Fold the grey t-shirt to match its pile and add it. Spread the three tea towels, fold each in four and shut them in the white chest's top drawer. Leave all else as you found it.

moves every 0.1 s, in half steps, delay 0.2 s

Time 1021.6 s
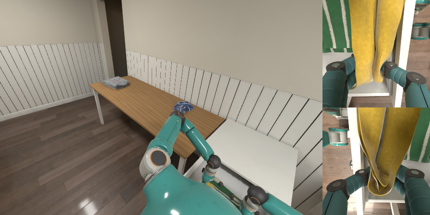C532 R614715324500600500563500578002t500492643i512508645m488512646e662650267 L580715363500600499424499435003t500509644i512489645m488489645e531620408

hold
R506500506 L504500504
R511500512 L510500507
R515502516499500501500 L514504512499500501500
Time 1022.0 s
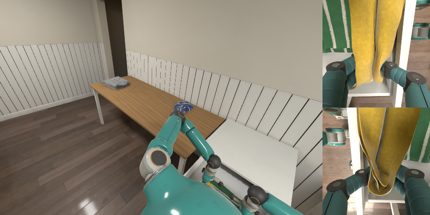C532 R614715325500600500563500578002t500492643i512508645m488512646e662650267 L580715363500600499424499435003t500509644i512489645m488489645e531620408

R518506519497500503500 L517506514
R521508522497500503500 L518508516497500503500
R522508523497500503500 L518508519497500503500
R524508524496500504500 L519508520496500504500
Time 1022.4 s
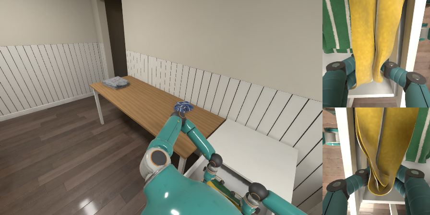C532 R618716329499600498563502578001t500492643i512508645m488512646e662649268 L584716366498600498424497435003t500509644i512489645m488489645e533621407

R522508526496500507500 L519506520496500504500
R522508523497500506500 L519508520496500504500
R522508523496500504500 L518508519493500504500
R524508524494500506500 L519510520494500506500
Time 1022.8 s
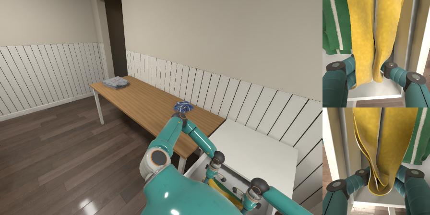C532 R622718334495600495563507577001t500492643i512508645m488512646e661649270 L587717370495600496424494435003t500509644i512489645m488489645e534622407

R522510523494500506500 L519510520494500506500
R524512522494500506500 L519512520494500506500
R522514523494500506500 L519514520494500506500
R521514522494500506500 L518516519494500506500
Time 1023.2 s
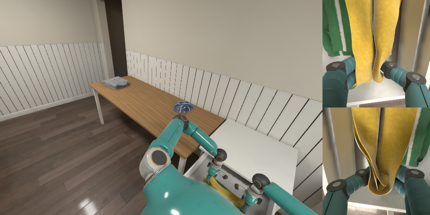C532 R628720339490599490562514577001t500492643i512508645m488512646e660650275 L592720375491599490425486435003t500509644i512489645m488489645e536626405

R519516520494500506500 L518516519494500506500
R519518520494500506500 L517518520494500506500
R519520520494500506500 L518520519494500506500
R518520519494500506500 L517520517494500506500
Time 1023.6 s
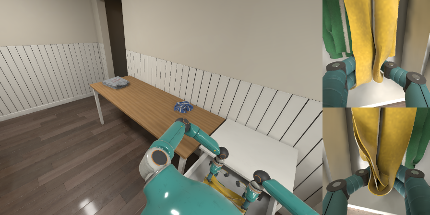C532 R632723343486598486562519576001t500492643i512508645m488512646e658651278 L595723378487598486426481436003t500509644i512490645m488489645e539629404

R517520517496500504500 L515522516494500506500
R515522516496500504500 L514522514496500504500
R513520513496500504500 L513520513496500504500
R510516510496500504500 L510516510
